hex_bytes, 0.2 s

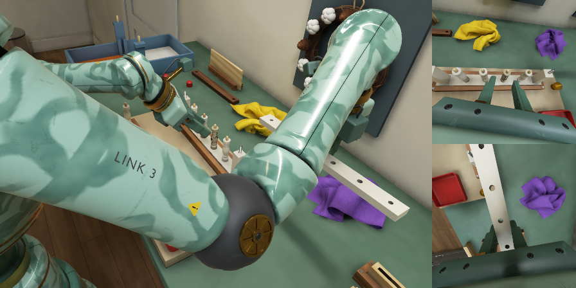R 196 358 402, -1 100 2, 85 0 53, 27. L -10 439 599, 65 72 24, 34 0 -94, 35. Base. Camera 561, 3 63 77, 100 -5 0

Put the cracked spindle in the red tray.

800800800800800800D81835810909806896803ADC800800800
